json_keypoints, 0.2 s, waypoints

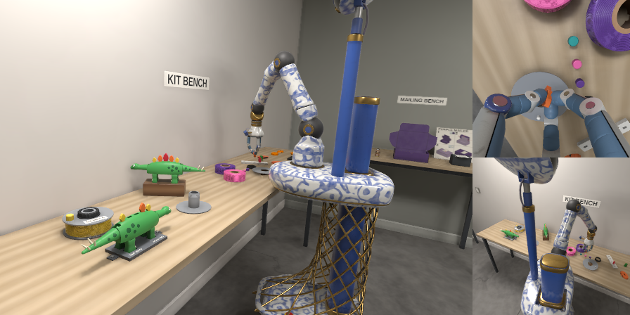R 346 -253 132, 0 -1 -100, 51 -86 1, 0, tips 0 -14 145, 6 3 145, -4 2 146. Base. Camera 123 1402 434, 19 -96 -20, -98 -21 6
{"arm": {"points": [346.2, -251.4, 251.5, 340.6, -244.0, 131.5, 350.9, -261.5, 131.6], "thumb": [0.0, -13.8, 144.8], "index": [5.6, 2.5, 145.4], "middle": [-3.9, 2.2, 145.8]}, "base": [0.0, 0.0, 0.000]}

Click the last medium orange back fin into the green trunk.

{"arm": {"points": [354.5, -186.5, 254.4, 336.3, -161.4, 134.4, 371.9, -212.4, 134.5], "thumb": [0.0, 15.5, 124.2], "index": [-30.2, -17.1, 106.7], "middle": [32.2, -18.6, 105.7]}}
